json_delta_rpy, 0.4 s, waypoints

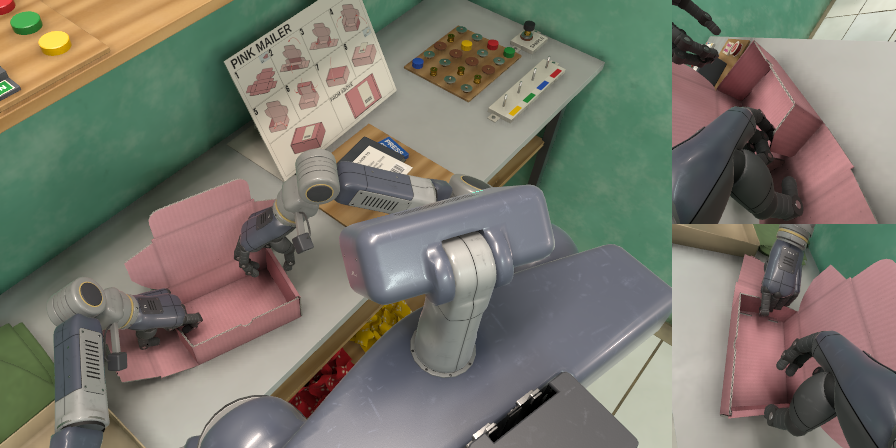R 458 -17 136, -6 -9 -99, 56 82 -11, 44, tips 15 17 124, 23 76 125, 6 76 125, -10 40 66, -21 39 60. L 498 184 28, 12 -2 -99, 18 98 0, 26, tips 16 -19 107, 16 -75 108, 5 -43 74, -11 -40 66, -22 -39 60. Base. Camera -184 289 1117, 52 -36 -78, -58 -81 -1

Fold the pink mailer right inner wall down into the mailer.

{"right": {"position": {"x": -0.4, "y": 2.1, "z": -4.2}, "rotation": {"roll": -1.0, "pitch": 1.3, "yaw": -3.5}, "grip": 0.54, "thumb": {"thumb_x": 0.0, "thumb_y": -6.0, "thumb_z": 0.0}, "index": {"index_x": 0.0, "index_y": 7.0, "index_z": 0.0}, "middle": {"middle_x": 0.0, "middle_y": 7.0, "middle_z": 0.0}, "ring": {"ring_x": 0.0, "ring_y": 0.4, "ring_z": 0.5}, "little": {"little_x": 0.0, "little_y": -0.7, "little_z": -0.2}}, "left": {"position": {"x": 0.0, "y": -0.4, "z": 3.4}, "rotation": {"roll": 1.1, "pitch": 1.0, "yaw": 0.0}, "thumb": {"thumb_x": -0.2, "thumb_y": 0.8, "thumb_z": -0.4}, "index": {"index_x": -0.3, "index_y": 0.0, "index_z": 0.1}, "middle": {"middle_x": 1.0, "middle_y": 0.0, "middle_z": 1.0}, "ring": {"ring_x": 1.0, "ring_y": -1.0, "ring_z": 2.0}, "little": {"little_x": 0.5, "little_y": 0.0, "little_z": -0.9}}, "base": {"forward": 0.1, "left": -0.1, "turn_left": 0.0}}
